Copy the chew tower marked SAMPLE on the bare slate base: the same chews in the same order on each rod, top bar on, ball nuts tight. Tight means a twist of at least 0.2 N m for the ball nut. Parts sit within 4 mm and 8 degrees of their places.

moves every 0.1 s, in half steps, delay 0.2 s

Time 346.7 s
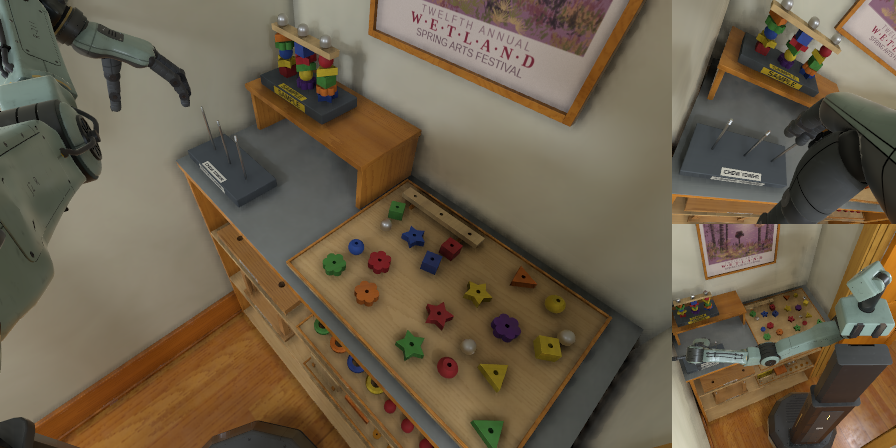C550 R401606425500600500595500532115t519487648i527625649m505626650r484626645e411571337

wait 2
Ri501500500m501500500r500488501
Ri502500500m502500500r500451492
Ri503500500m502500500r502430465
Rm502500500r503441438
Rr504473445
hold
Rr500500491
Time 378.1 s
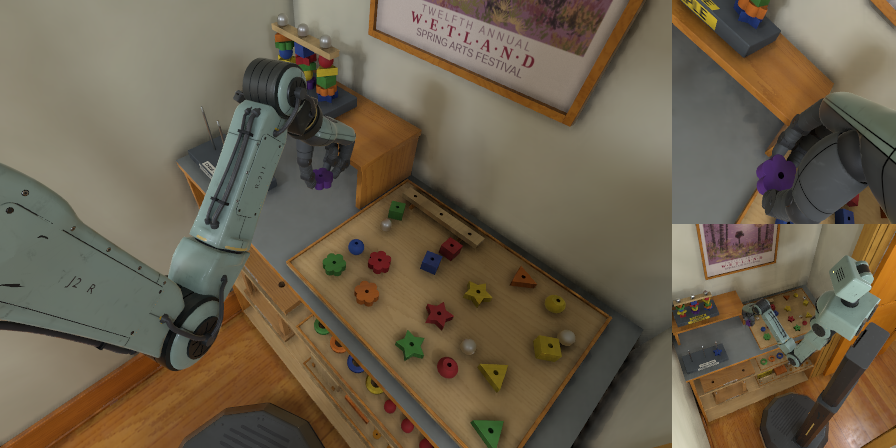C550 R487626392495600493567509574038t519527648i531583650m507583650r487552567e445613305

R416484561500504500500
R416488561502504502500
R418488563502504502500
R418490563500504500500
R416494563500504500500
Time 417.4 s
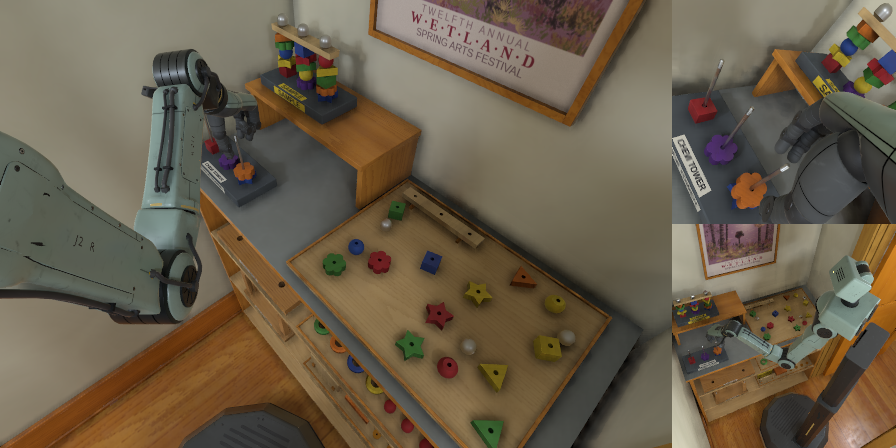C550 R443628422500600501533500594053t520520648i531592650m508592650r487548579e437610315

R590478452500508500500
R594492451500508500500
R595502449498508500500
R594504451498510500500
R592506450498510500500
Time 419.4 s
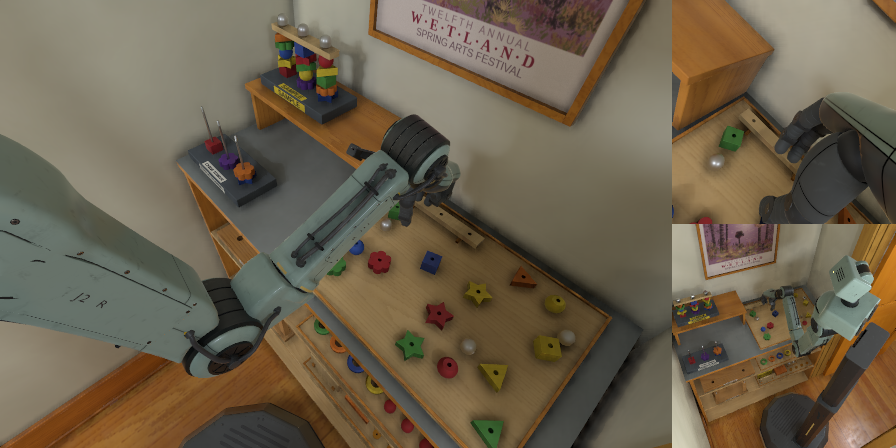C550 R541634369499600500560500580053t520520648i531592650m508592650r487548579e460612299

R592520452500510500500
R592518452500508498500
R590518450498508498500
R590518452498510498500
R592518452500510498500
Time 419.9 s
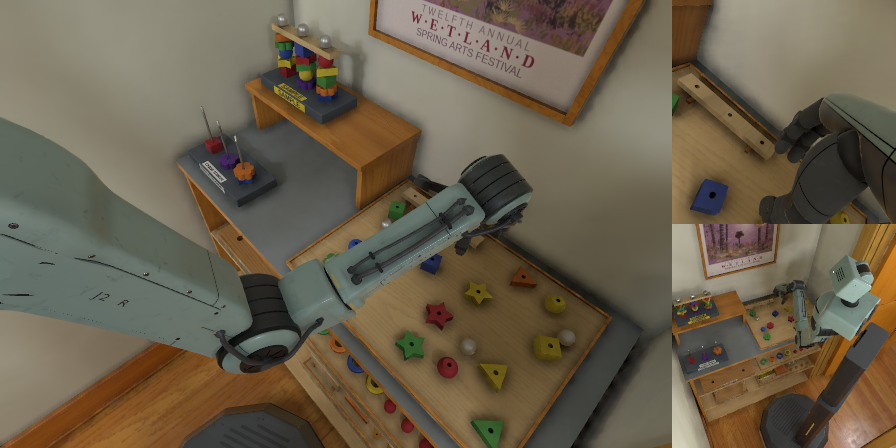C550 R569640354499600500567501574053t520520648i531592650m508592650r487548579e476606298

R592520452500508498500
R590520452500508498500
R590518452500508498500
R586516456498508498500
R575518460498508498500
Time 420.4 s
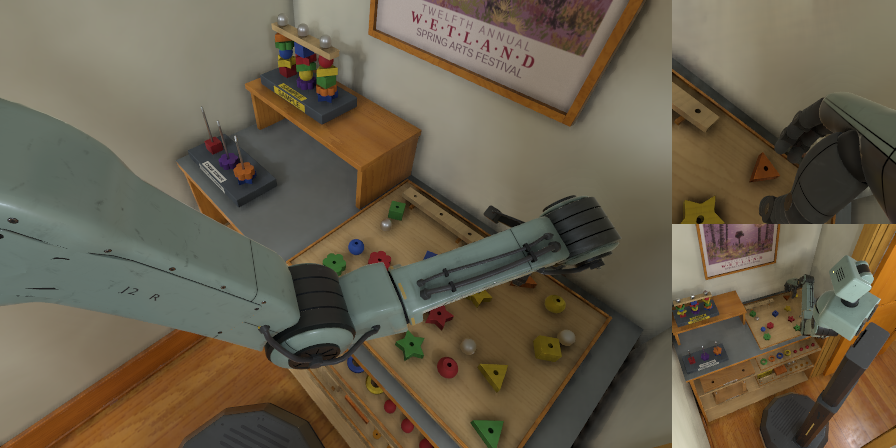C550 R592646342499600501572501569053t520520648i531592650m508592650r487548579e490599297

R551524474500506496500
R528528487
R510518497
hold
R498500502
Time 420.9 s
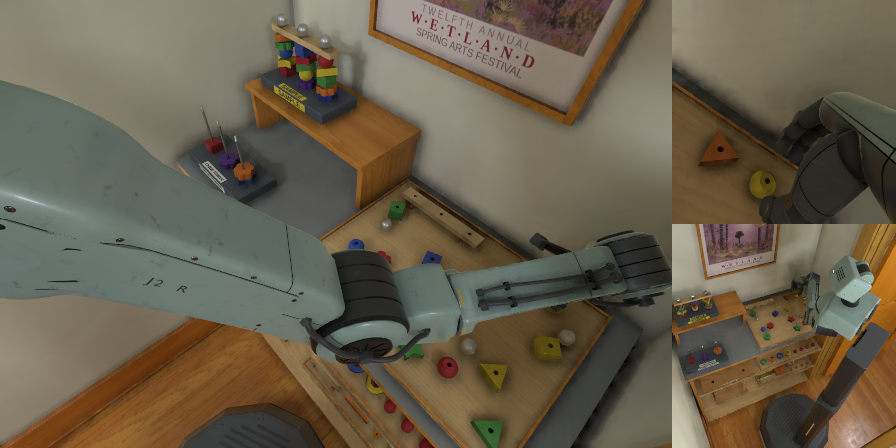C550 R607652334500600501575500566053t520520648i531592650m508592650r487548579e504590294

hold
hold
hold
R500514502t500503500i500497500m500497500
R500528502t500505500i500498500
R500536500t500501500i500500501m500499500
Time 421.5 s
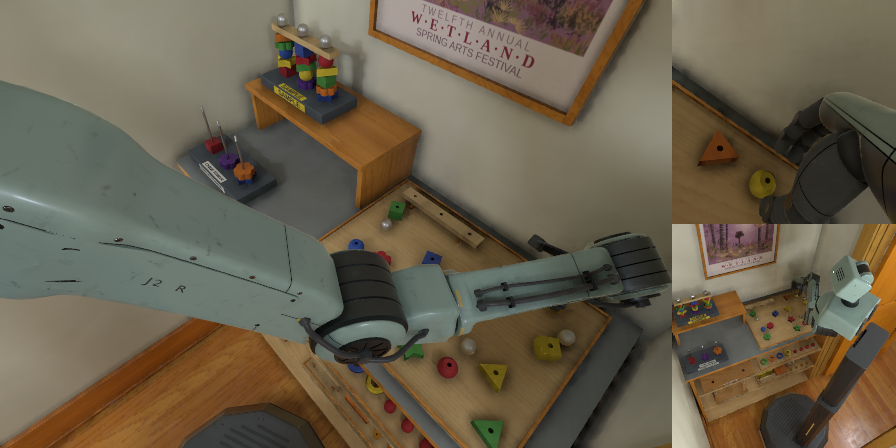C550 R607652334500600500575500566053t520520648i531592650m508592650r487548579e503590295

R500538500t500501500i499500500m500499500
R500534500t500508499i499495500m500495499r500500498
R498526500t499500500i500498500m500499500r500500501
R498514500t500499500m500501500r500500501
Rr500500501
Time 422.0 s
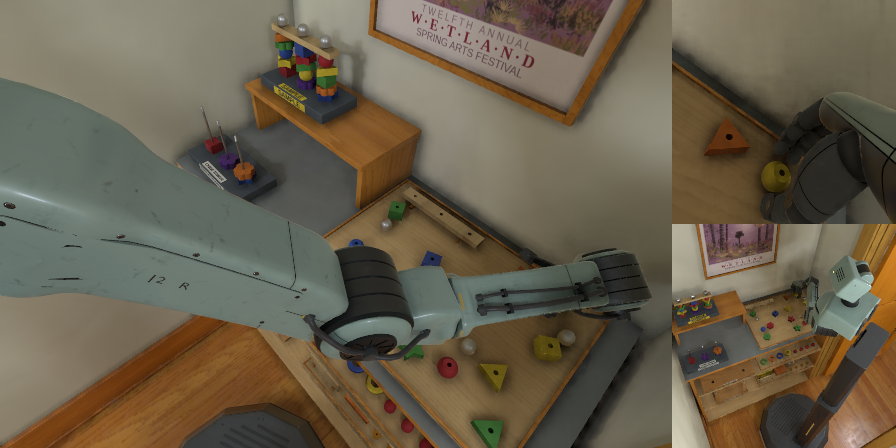C550 R607661334500600500575500566045t520524648i530589650m508588650r487548579e505589295

Ri500501500
hold
Rt500501500i500498500m500499500
Rt500505500i500495500m500495500
Rt500508500i500495500m500492500
Rt500504500i500495500m500495500
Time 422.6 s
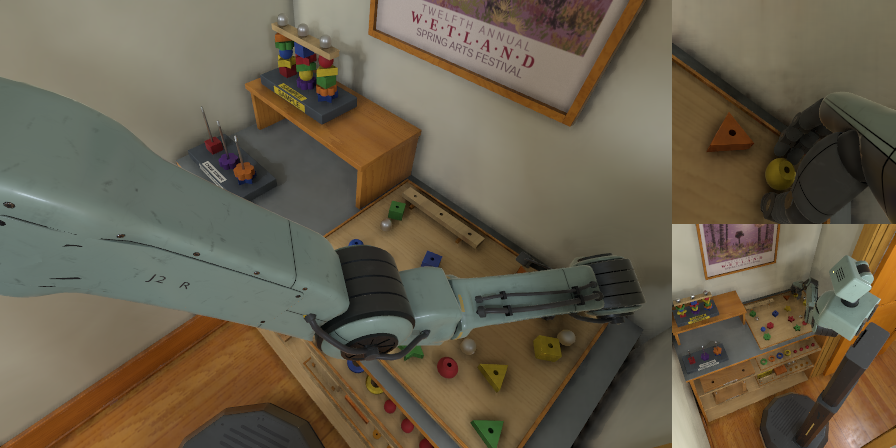C550 R607663334500600500575500566043t520525648i531586650m508588650r487548580e505588295

Rt500503500i500495500m500495500
Rt500502500i500496500
Rt500503500
Rt500501500i500498500
Rt500508499i499495499m499496499r500500498
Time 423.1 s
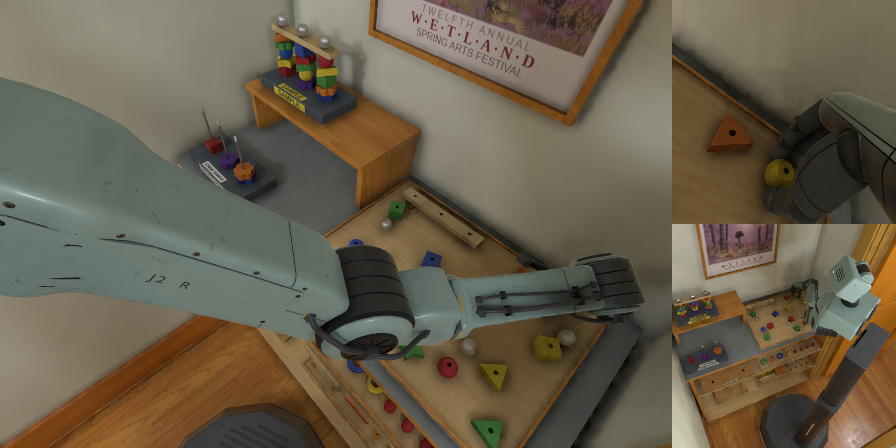C550 R607663334500600500575500566030t520531648i531580650m508580650r487548580e505589295

Rt501515496i499492497m499493497r500500496
R500496500t501512497i499494498m500494498
R498476502i500494498m500493498r500500496
R491456505t500510498i500494499r500500497
R472452517r500500497
R453458527i499495499m500494498r500501497
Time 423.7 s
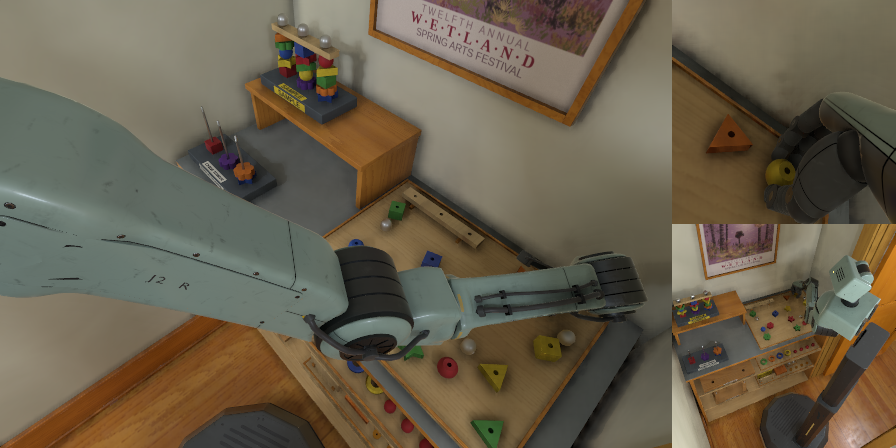C550 R607660334500600500575499566026t520533648i531577649m508579649r487548575e503590295

R435464537498500502500t501509498i499496499m500495498r500501497
R420466545t500507499i499498500m500497499r500501497
R411468552t500505499r500501497
R409470552m500498499r500501498
R409468552t500503499i500499499r500501500
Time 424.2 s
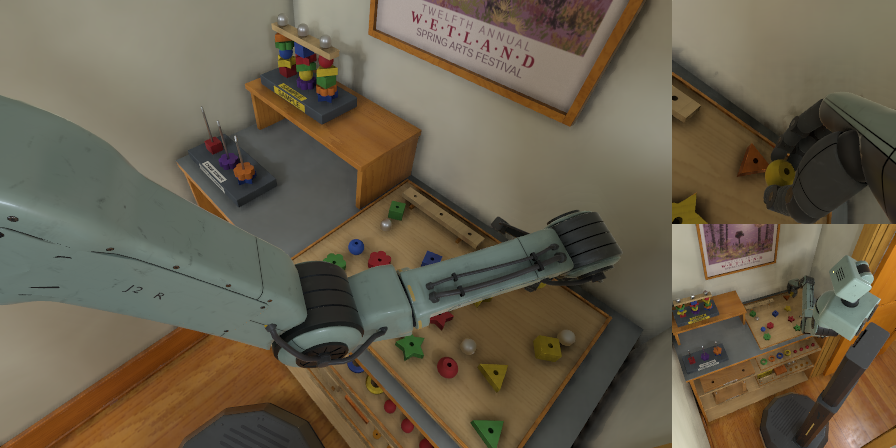C550 R591649343501600500575500566027t520532648i531577650m508579650r487550570e486602297

R409468552t500502500i500499500m500498500r500500502
R409470552m500499500r500499504
R409470552t500506499i499498500m500497500
R409468554t500505499r500500501
R409468554t500503499i500499499m500498499
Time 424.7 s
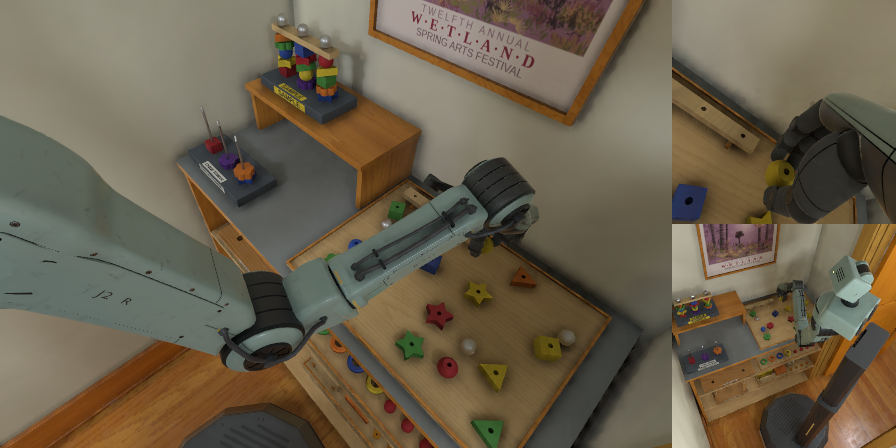C550 R568640356501600500575500566028t519531649i531578650m508579650r487550571e473608299

R409468552r500500501
R409470552t500502500r500499502
R409470552t500503499
R409470552t501507499i499498500m500497499
R411470554r500501498
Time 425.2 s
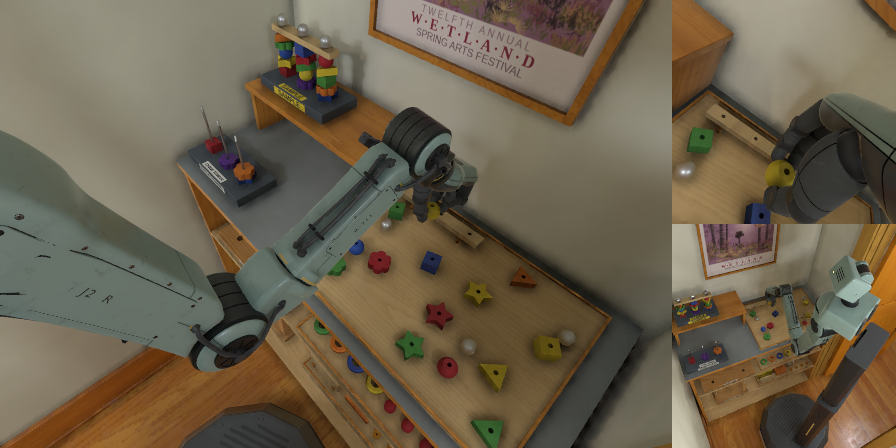C550 R541631372501600500575500566028t519531649i531577649m508579650r487549574e459612301

R409472554t501507499i499497500r500501497
R407476554t500506499r500501497
R407480552t500504499i500498499r500501498
R407484554t500503499m500498499
R407486554t500502500i500499500m500499500r500500501
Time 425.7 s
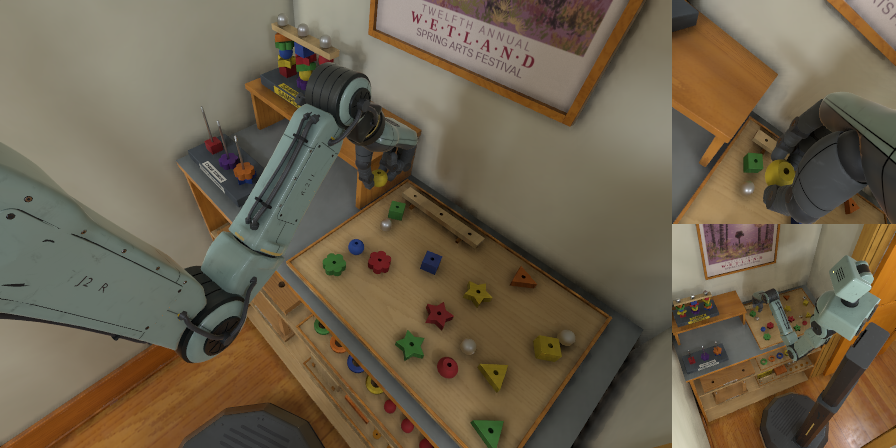C550 R515623386501600500575500566027t520532649i531578650m508579650r487550571e452612305

R407490554r500499503
R407494554t500506499i499498500m500497500r500499502
R407498554t500505499m500497499
R407498554t500503499i500499499m500498499
R405498553t499502499r500500501
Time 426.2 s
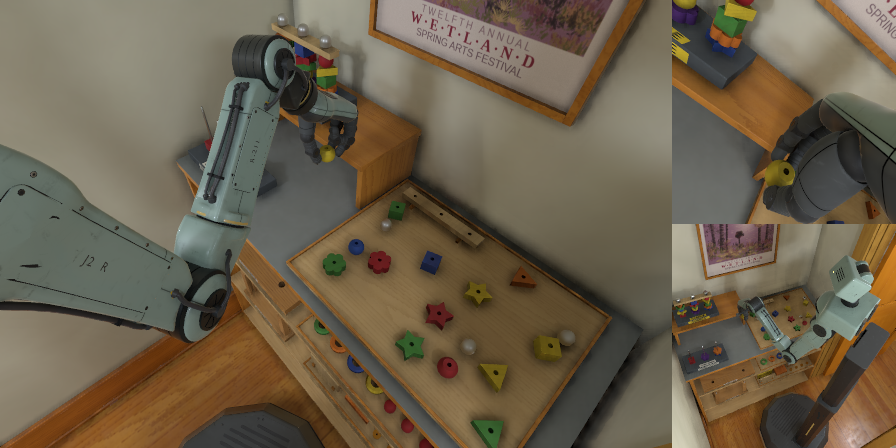C550 R489620401500600499575500566028t520532649i531578650m508579650r487550573e445611312

R407500554t499502500
R407500554t500503499i500499500r500499502
R407500554t500507499i499498500m500497499r500500501
R407498554r500500498
R407500552t500506499
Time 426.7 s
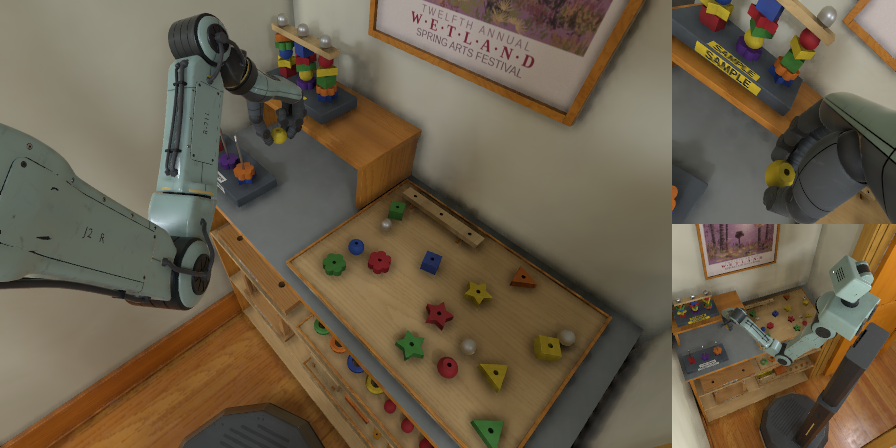C550 R463620416500600499575500566028t519531649i531578650m508579650r487549574e438608322

R410500550t500504499r500501497
R414498548t500503499m500498499r500501499
R429498542i500499500r500500501
R446500530t500502500m500498500r500499502
R468500518t500505500i500498500
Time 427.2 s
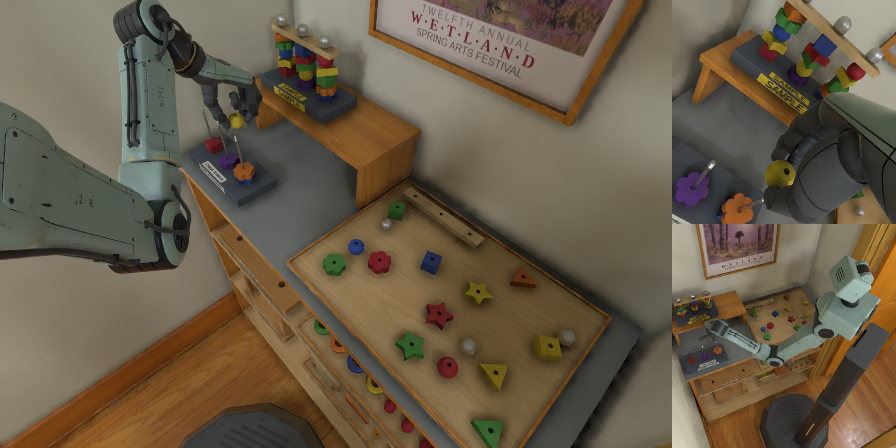C550 R438620430500600499575500566028t519531648i530578650m508579650r487550571e428602333

R487498507t500505499m500497499
Rt500504499r500500499
Rt500503499i500499499m500498499r500501500
Rt500502499r500500501
R495502507t500502500m500499500r500500502
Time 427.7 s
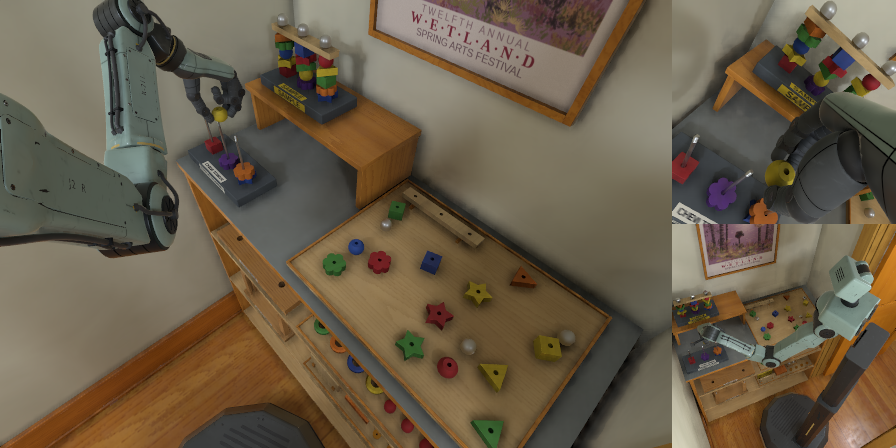C550 R432620433500600499575500566028t519531649i531578650m508579650r487549573e426601335

R483504522t500503500r500499502
R479506526t501507499i500498500m500497499r500500501
R484512520r500500498
R492516513t500505499r500501497
R498516504t500503499
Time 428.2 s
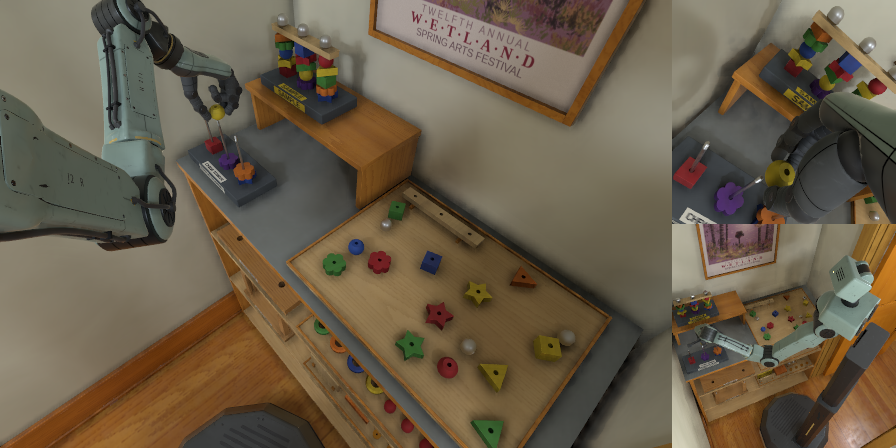C550 R429621437500600499575501566028t520532649i531578650m508579650r487549575e425599338

R500514498m500498499r500500501
R500516498t500502500i500499500
R500512500m500498500r500499503
hold
hold
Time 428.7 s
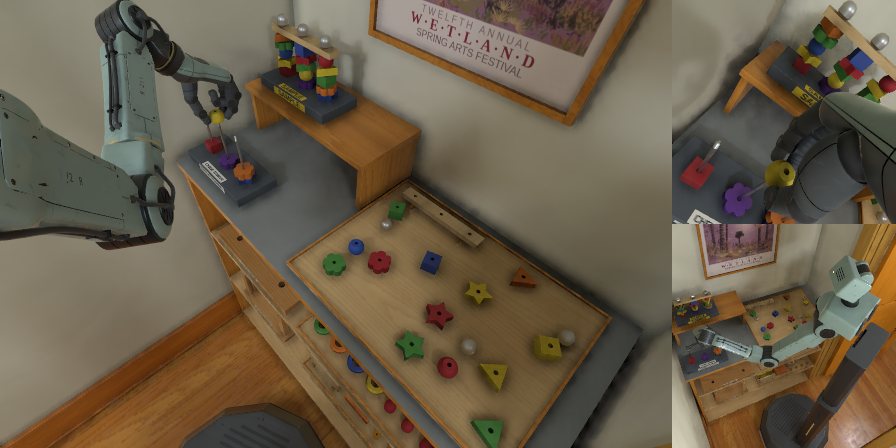C550 R428626438500600499575501566028t520531649i531577650m508579650r487550573e425599337

Rr500500501
Rt500502499r500500501
R500512500m500499499r500500502
R500532500
R500552500t500502500
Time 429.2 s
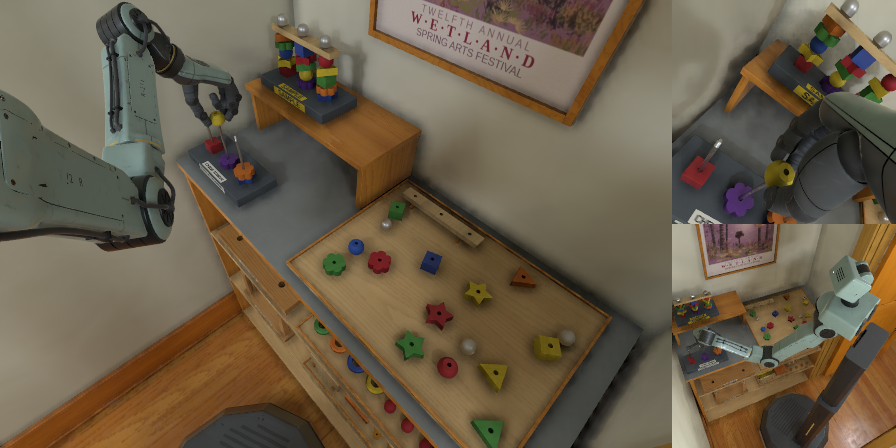C550 R428626438500600500575500566028t520531649i531578650m508579650r487549576e425599337

R500568500m500498500
R500576500t500504500
R500578500r500500499
R500568500t500503499
R500552500t500502499
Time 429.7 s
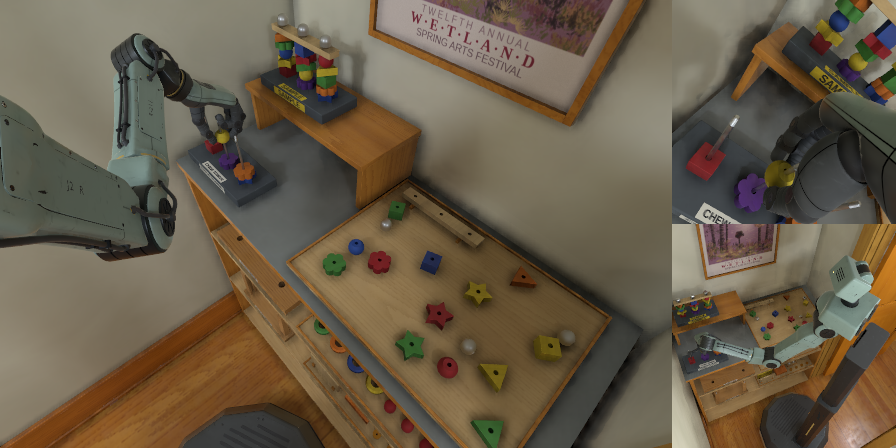C550 R428643439500600499575501566028t520531649i531577650m508579650r487549577e426602333

R500532500
R500514498t500502500r500500501
Rm500499499
Rt500502500
Rr500500501
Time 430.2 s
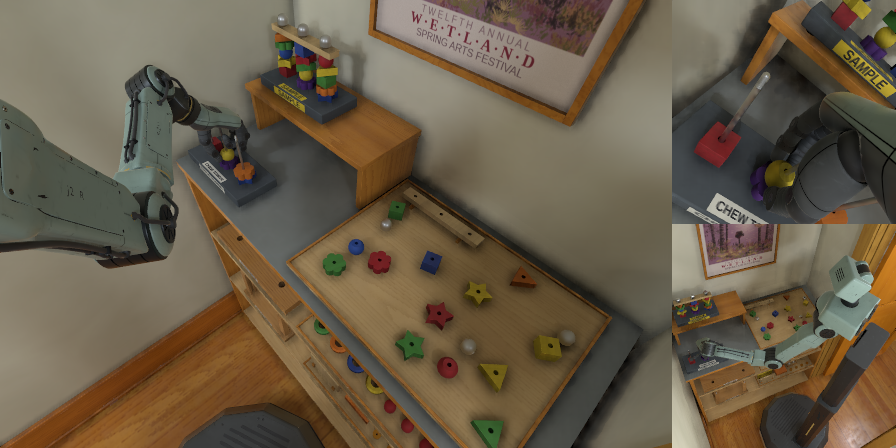C550 R428653439500600499575500566029t520530649i531577650m508579650r487549576e426603332

Rt500501500m500499500
Rt500499500i500499500m500500501r500500499
Ri500501500r500500499
Rt500499500m500501500
Rt500499500i500502500m500501499
Rt500498500i500502500m500502499
Rt500495500i500506500m500505500
Rt500493500i500510500m500509500r500500502
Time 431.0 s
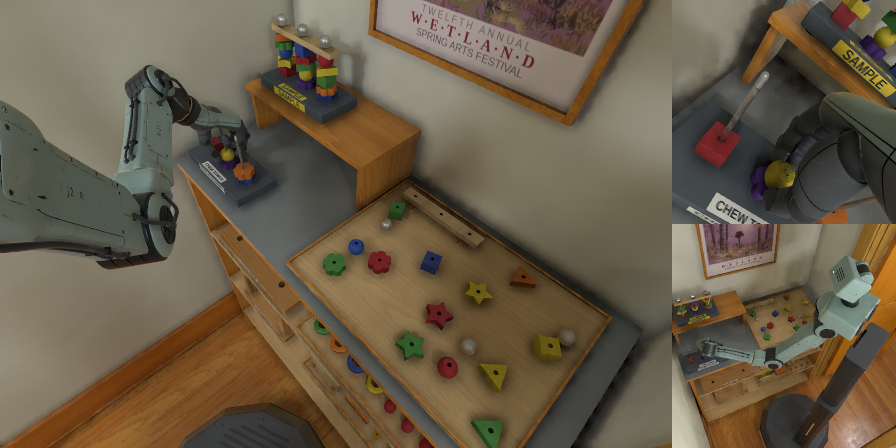C550 R428653439500600500575500566032t519529649i531579650m508580650r487549577e426603331

Rt500493500i500510500m500509500
Rt500497500r500500502
Rm500502500
hold
Rr500499501
